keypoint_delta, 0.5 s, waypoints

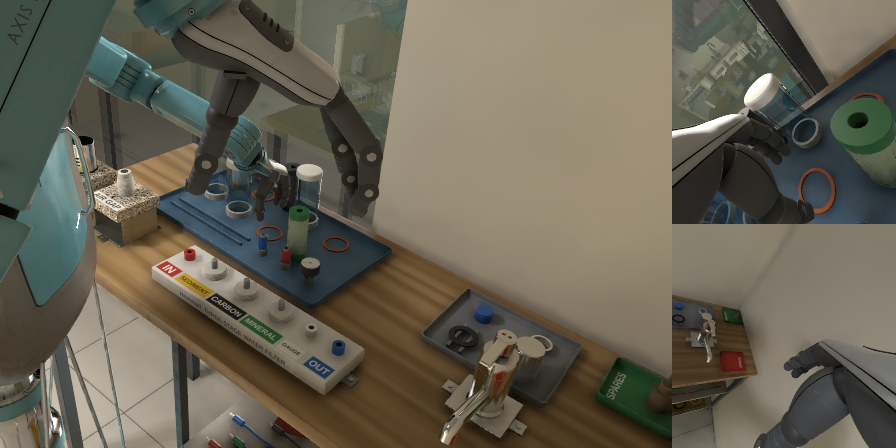R -20 227 404, 0 100 0, 100 0 2, 96, tips 15 -12 123, 21 106 124, 4 106 125. L -70 699 1144, 0 100 -1, -47 -1 -88, 59, tips 15 -10 124, 24 -84 125, 6 -84 125. Base. Camera 771, 5 53 84, 99 -10 0

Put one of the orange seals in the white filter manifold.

L501555501500500496504500504t500500500i500500500m500500500 B500500500
